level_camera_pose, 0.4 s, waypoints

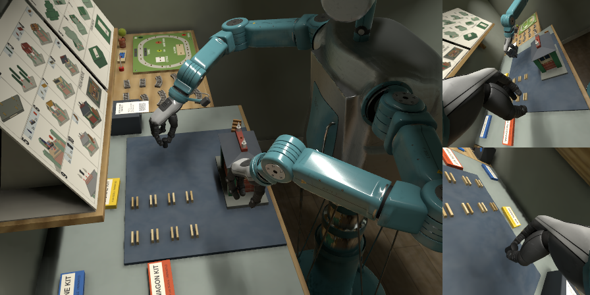R -180 815 1137, -4 100 -2, -85 -4 -52, 3, tips 15 32 124, 16 58 125, 7 44 66. L 53 703 759, -3 100 5, 63 6 -78, 25, tips 15 -27 124, 21 -67 126, 4 -67 125. Base. Camera 915, 0 60 80, 100 1 0
R455704534496600498415496448003t500500500i500500500m500500500 L513676440497600505563506422025t500500500i500500500m500500500 B500500500

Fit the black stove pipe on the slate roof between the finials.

R476688526498600497429496430000t501512496i502488496m500501497
